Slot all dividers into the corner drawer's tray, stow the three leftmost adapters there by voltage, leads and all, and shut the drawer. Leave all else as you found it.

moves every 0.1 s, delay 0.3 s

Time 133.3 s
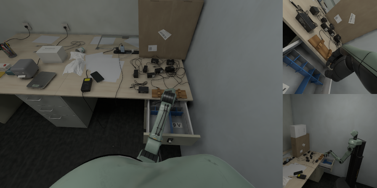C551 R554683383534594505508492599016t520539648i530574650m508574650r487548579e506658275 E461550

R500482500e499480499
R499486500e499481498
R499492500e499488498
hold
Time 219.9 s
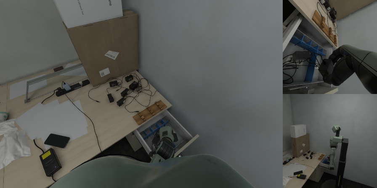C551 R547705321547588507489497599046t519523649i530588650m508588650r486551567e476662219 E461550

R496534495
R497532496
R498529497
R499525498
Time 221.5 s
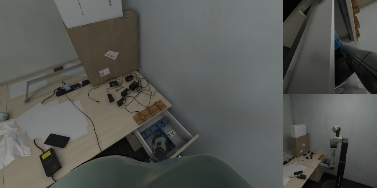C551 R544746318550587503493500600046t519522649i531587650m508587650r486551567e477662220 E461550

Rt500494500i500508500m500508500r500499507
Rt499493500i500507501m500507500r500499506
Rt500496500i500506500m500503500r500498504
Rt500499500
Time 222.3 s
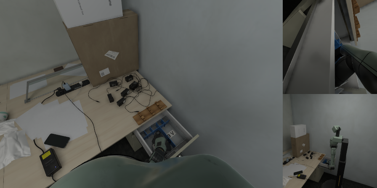C551 R544746318550587503493500600062t520516649i531597650m508596650r486549579e477662220 E461550

R500468500i500498500
R500459500i500498500
R500453500
R497453503498503501500
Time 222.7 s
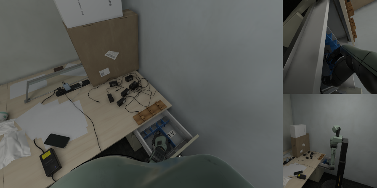C551 R543740318550587503493500600061t520517649i531598650m508596650r486548580e476662218 E461550

R492455507496506502500
R484460513497508503500
R476466518500508504500
R469472522503509506500
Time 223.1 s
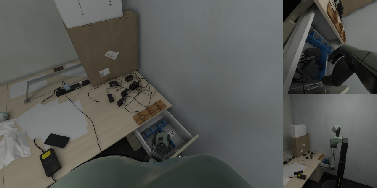C551 R543720318549587502494501600060t520517649i531596650m508596650r486548580e475661215 E461550

R464476525506509507500
R462478525508507507500
R462478525509506508500
R462479525510505508500
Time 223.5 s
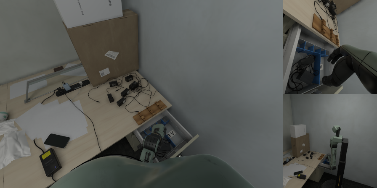C551 R534706324545589496505502600060t520517649i531596650m508596650r486548580e483662216 E461550

R461480525512505507500
R460484525513505507500
R460489525513505507500
R459494525513506506500
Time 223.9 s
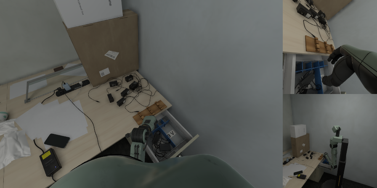C551 R515694337534594505518489598060t520517649i531596650m508596650r486548580e490664220 E461550

R458499526513507506500
R458502527513507507500
R458504526512507507500
R457504526511508507500
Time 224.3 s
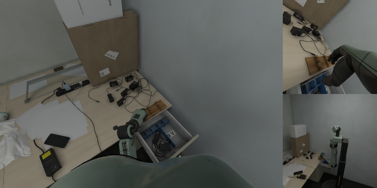C551 R499689347527594519527474593060t520517649i531596650m508596650r486548580e494664226 E461550

R457504527510508508500
R457504527510507508500
R457504527510507509500
R457504527509507509500
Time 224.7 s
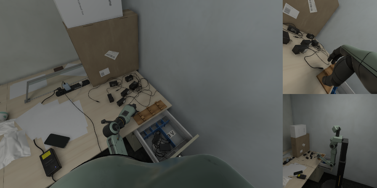C551 R477690362521591536542459581060t520517649i531596650m508596650r486548580e492665238 E461550

R458504527509507509500
R458504527509507510500
R457504527509507509500
R460503525509507508500
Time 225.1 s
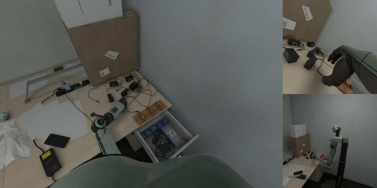C551 R460692373515587546555454569060t520517649i531596650m508596650r486548580e483664253 E461550

R463503523509507507500
R467503520508506506500
R471503517506505505500
R476503514505504504500
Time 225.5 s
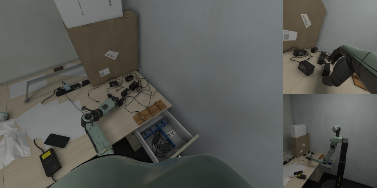C551 R439694387510581558570453553060t520517649i531596650m508596650r486548580e469659268 E461550

R483501511504503503500
R490501506502502502500
R496500502
R499500501
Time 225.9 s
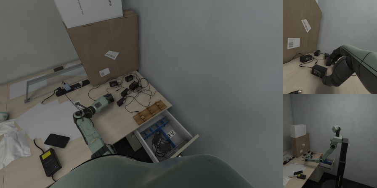C551 R426695395510574566578453542060t520517649i531596650m508596650r486548580e455650280 E461550

hold
R500500500500500500500
hold
hold
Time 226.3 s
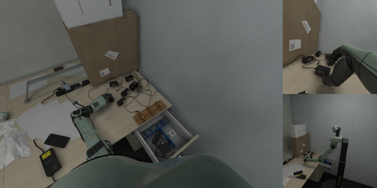C551 R423695397510573567579453539060t520517649i531596650m508596650r486548580e452647283 E461550

hold
R503501505498500504500m500499500
R505502510496500508500t500505500i500498500m500497500r500500499
R508502515495501511500t500501500i500499500m500498500r501500500
R510503518493501514500t500503500i500498500m500498500r500500499
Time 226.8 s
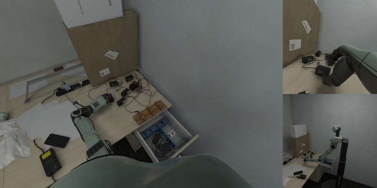C551 R423695397510573567579453539060t520517649i531596650m508596650r486548580e452647283 E461550

R509503519493500515500t500499500r500500501
R509504519493500515500
R509504519493500514500
R509505518493500513500
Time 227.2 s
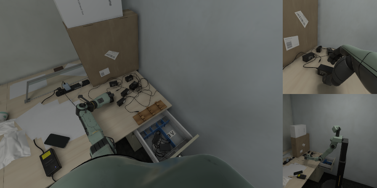C551 R426697404496580560587473542056t520519649i531594650m508594650r487548579e455647286 E461550

R506510513495500510500
R503515508497500506500
R501519504
R500520502
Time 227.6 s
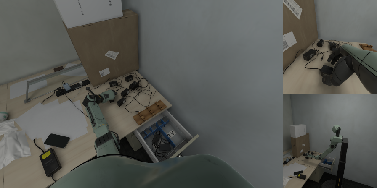C551 R429700412479583552590496543056t520518649i531594650m508593650r487548580e459645292 E461550

R500512501
R500503500
hold
Rt500502500i500498500m500498500
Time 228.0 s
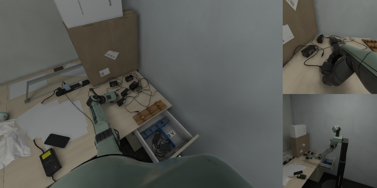C551 R429708414476583550590500543056t520518649i531594650m508593650r487548580e459643296 E461550

Rt500505500i500495500m500494500
Rt500508500i500491500m500491500
Rt500511500i500490500m500489500
Rt500511500i500489500m500489500
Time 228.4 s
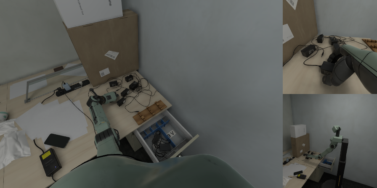C551 R429708414476583550590500543054t520519649i531593650m508592650r487548580e459642296 E461550

Rt500511500i500495500m500494500
Rt500498500i500494500m500499499
Rt500510497i499495498m499494497r500500498
Rt501522493i499489497m499488495r500500496
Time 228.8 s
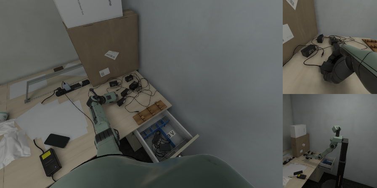C551 R429708414476583550590500543034t520529649i531581650m508582651r487548580e459642296 E461550

Rt503533489i498487495m499485494
Rt502528492i499488497m499487496r500500496
Ri498487497r500500497
Ri499486496r500500497
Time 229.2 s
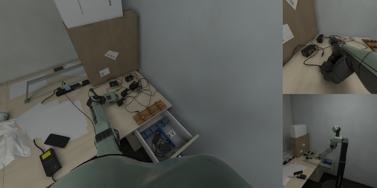C551 R429708414476583550590500543031t520529649i531580650m508580650r487549577e459642296 E461550

Rt502528492r500500497
hold
Rt502529491i498486496m500487495r500501497
R500498500501500500500t503530491m500486495r500501497
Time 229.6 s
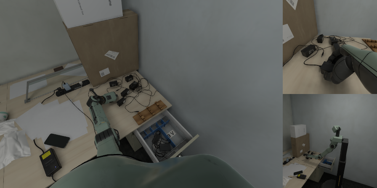C551 R429708414476583550590500543031t520530649i530580650m508579650r487549573e459642296 E461550

R500496500502500501500i498485496r500501497
R499491499503500501500t503531490r500501498
R500485499
R501476500502501500500r500502499
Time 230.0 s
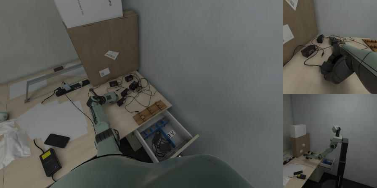C551 R429708414476583551590500543030t519530649i530580650m509579650r487549570e459643296 E461550

R505470502502501500500
R519471508502500500500
R534476514502501500500t503529491
R542485518
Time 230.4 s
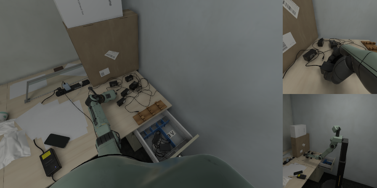C551 R430701414476581554591499542030t520530648i530580650m509579650r487551568e460645293 E461550

R545493520501502500500
R545497519
R545497517501502499500
R546497515501503499500
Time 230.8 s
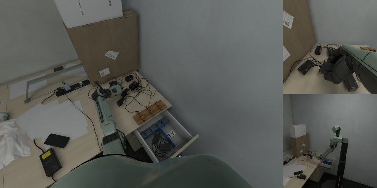C551 R445690420476579556591498541030t520530649i530580650m509579650r487552568e466647293 E461550

R547498514501503499500
R548498513501503498500
R549497511501503498500
R549497508501503499500
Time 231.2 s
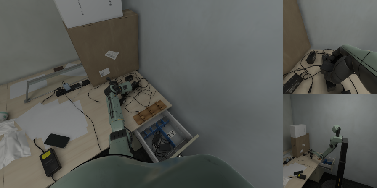C551 R466689428479579558592497538030t520530649i530580650m509579650r487552568e474646297 E461550

R548498506501503499500
R547498500501503498500
R547497493
R546497484502502499500
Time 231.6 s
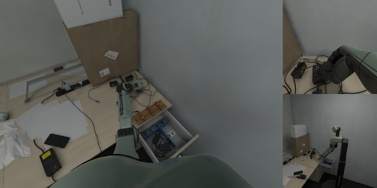C551 R488688432483579559594495534030t520530649i530580650m509579650r487552568e481646300 E461550

R543497476503503499500
R538498468502502498500
R534497464502502498500
R531498461502502498500
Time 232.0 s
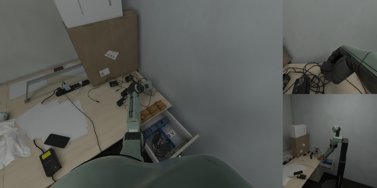C551 R506687429485578561595493532030t520530649i530580650m509579650r487552568e489649295 E461550

R529498459501503498500
R528498459501503499500
R527499458501503498500
R526499458501503498500
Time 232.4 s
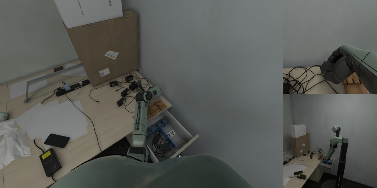C551 R524686411490576564595489528030t520530649i530580650m509579650r487552568e494657280 E461550

R526498458501503498500
R527498457501504498500t503528492i499486496m498487495
R526499457501504498500
R526498458501503498500
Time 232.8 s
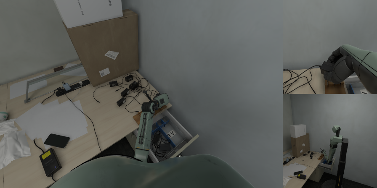C551 R536685392494576565596487524030t520530649i530580650m509579650r487552568e495663263 E461550

R526494459501503498500
R522483465501502498500
R516472473501501498500
R506462489502500498500
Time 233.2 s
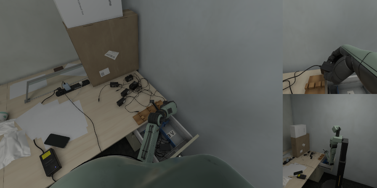C551 R548684373500575567597484519030t520530649i531580650m508579650r487552568e493665248 E461550

R496456506503500498500
R490456517503499498500
R487458522503498498500
R486460524504497498500
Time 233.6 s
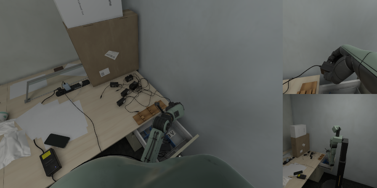C551 R553670365502572569596480518030t520530649i531580650m508579650r487552568e491665241 E461550

R486461525504496498500
R485462527504496498500
R484462528504496499500
R483463529503496499500
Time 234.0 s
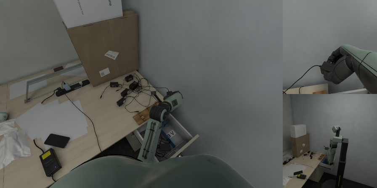C551 R548652374502569573595476520030t520530649i531580650m508579650r487552568e495665251 E461550

R483464529503496499500
R483465529503495499500
R482465530503495499500
R481465531502496499500
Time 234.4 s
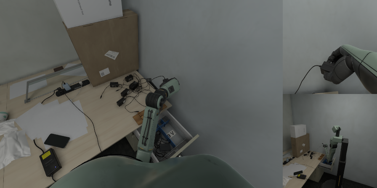C551 R540635387499565576593473524030t520530649i531580650m508579650r487552568e497662265 E461550

R480467532502496499500
R480468533502496500500
R479470533502497500500
R478471534502497499500
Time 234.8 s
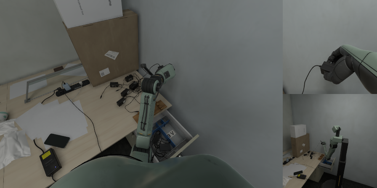C551 R532619401495562578591471529030t520530649i531580650m508579650r487552568e498656282 E461550

R478474534501496499500
R479478532501496500500
R483483527501497500500
R488488519502497500500
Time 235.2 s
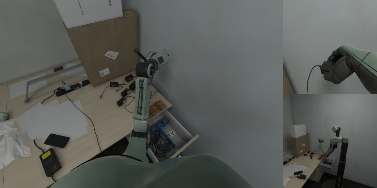C551 R522606417492561579589469533030t520530649i531580650m508579650r487552568e497647298 E461550

R493492513502497500500
R497497506
hold
hold
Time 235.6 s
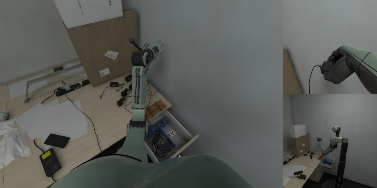C551 R516600427488560579588469537030t520530649i531580650m508579650r487552568e495639308 E461550

hold
R494494510500498499500
R487489521500497499500
R481486530500497500500
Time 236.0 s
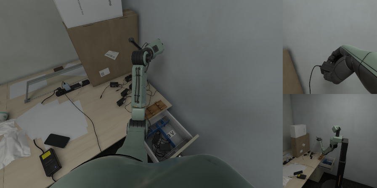C551 R515599429487559580587468538030t520530649i531580650m508579650r487552568e495639309 E461550

R476485536500497500500
R474484539500497500500
R473485539500496500500
R473486539499496500500
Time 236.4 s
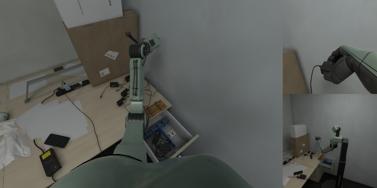C551 R510595437485560579585468541030t520530649i531580650m508579650r487552568e493633315 E461550

R472488539499496500500
R473488538500497500500
R474486537500497500500
R474479533500496500500
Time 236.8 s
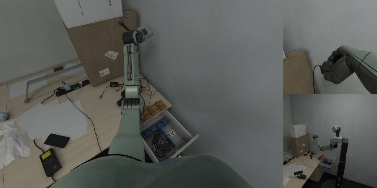C551 R496588457480561577583469547030t520530649i531580650m508579650r487552568e488618326 E461550

R476472529500496500500
R479464522501497500500
R482457515501497500500
R487453507501497500500
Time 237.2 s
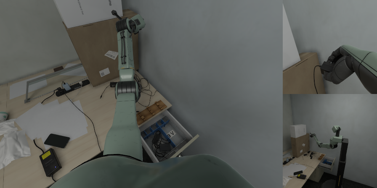C551 R485581473475562575580469552030t520530649i531580650m508579650r487552568e484599335 E461550

R490451501502498500500
R491451497503498500500
R489452496503497500500
R488453495503498500500
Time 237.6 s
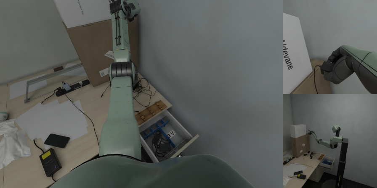C551 R477563479472561574577468555030t520530649i531580650m508579650r487552568e481578340 E461550

R487454493503498500500
R484455490504498500500
R483456489504498501500
R481457489504498501500
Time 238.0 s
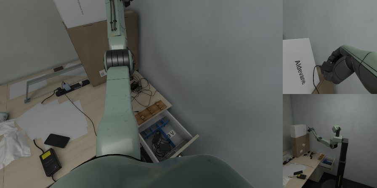C551 R472542478470558576575466556030t520530649i531580650m508579650r487552568e479565341 E461550

R482458488504498500500
R489458491503498500500
R498458495503498501500
R505458495503498501500
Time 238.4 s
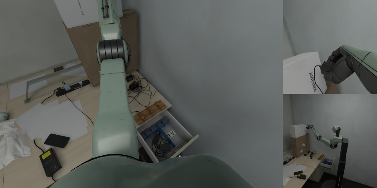C551 R465524474467554578574464557030t520530649i531580650m508579650r487552568e475556341 E461550

R508459494503499500500
R510459491503499500500
R511460488502498501500i498485495m500488495
R513469486
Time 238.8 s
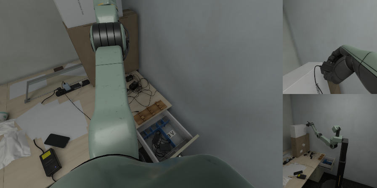C551 R463503471464549579572461557030t520530649i531580650m508579650r487552568e475543339 E461550

R515481484501499500500
R518492482501499500500t503530491
R519499480
R521501477
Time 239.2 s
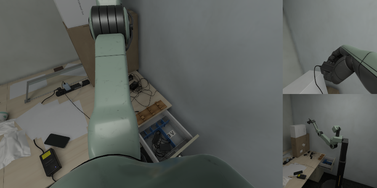C551 R469488465463547580572460557030t519530649i530580650m509579650r487552568e478532337 E461550

R523500473500499500500
R527499469499499500500
R529499468
R531499466
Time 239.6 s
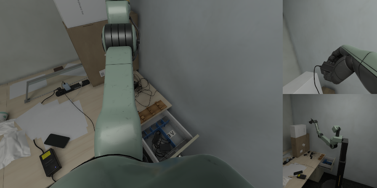C551 R478487455462546580571459557030t519530649i530580650m509579650r487552568e483544340 E461550

R532501464499499499500
R533500462
R535499460
R536499459499499499500
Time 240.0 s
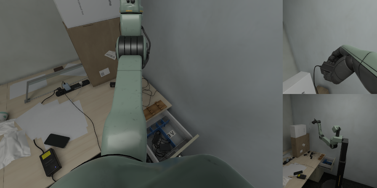C551 R490486441462546580571460558030t519530649i530580650m509579650r487552568e491553342 E461550

R536500459
R535500459499500499500
R535500460
R535500460499500499500
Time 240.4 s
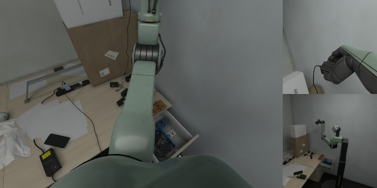C551 R506486423462547580570459558030t519530649i530580650m509579650r487552568e504559341 E461550

R535500459500500499500
R535500458500501499500
R536499459
R535499459499501499500
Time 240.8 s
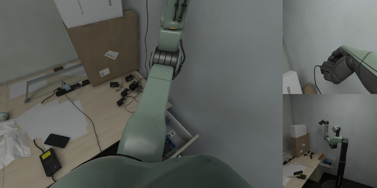C551 R521486405463547580570457558030t519530649i530580650m509579650r487552568e520561338 E461550

R535499458499501498500
R534499458500501498500
R533499459500502499500
R531499462499502499500
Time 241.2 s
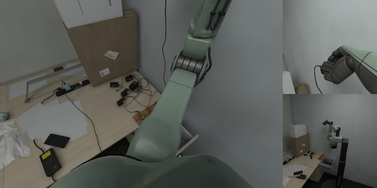C551 R536486387466548581570456556030t519530649i530580650m509579650r487552568e539561330 E461550

R529499464499502499500
R526499466499502499500t504531490i499485495
R524499469499502499500
R522499472499503500500
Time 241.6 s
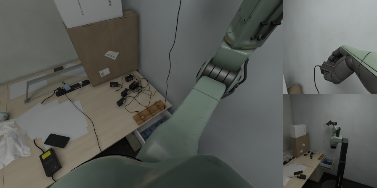C551 R551486369469549582571455554030t519530649i530580650m509579650r487552568e557560317 E461550

R520499474499503500500
R517499476
R515499479500502500500
R513499482499502500500
